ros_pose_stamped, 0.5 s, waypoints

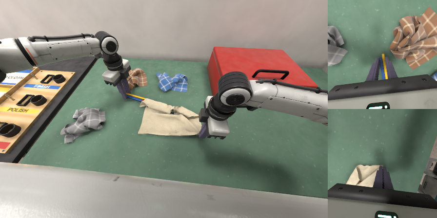R 347 -132 824, 0 0 -100, -100 2 0, 2. L 538 246 820, 0 0 -100, 97 -26 0, 22. Base. Head 6 54. Camera 142 7 1269, 58 6 -81, 10 -99 0
right_pose: {position: {x: 0.3470, y: -0.1317, z: 0.8244}, orientation: {x: 0.701, y: -0.713, z: 0.001, w: 0.001}}
right_gripper: {position: 0.0021}
left_pose: {position: {x: 0.5378, y: 0.2464, z: 0.8201}, orientation: {x: 0.794, y: 0.608, z: -0.001, w: 0.001}}
left_gripper: {position: 0.0219}
base: {forward: 0.0000, left: 0.0000, turn_left: 0.000}
head: {pan: 0.101, tilt: 0.949}

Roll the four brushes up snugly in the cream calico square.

right_pose: {position: {x: 0.3469, y: -0.1317, z: 0.8245}, orientation: {x: 0.701, y: -0.713, z: 0.001, w: 0.001}}
right_gripper: {position: 0.0000}
left_pose: {position: {x: 0.5381, y: 0.2494, z: 0.8201}, orientation: {x: 0.794, y: 0.608, z: -0.001, w: 0.001}}
left_gripper: {position: 0.0164}
base: {forward: 0.0000, left: -0.0001, turn_left: 0.000}
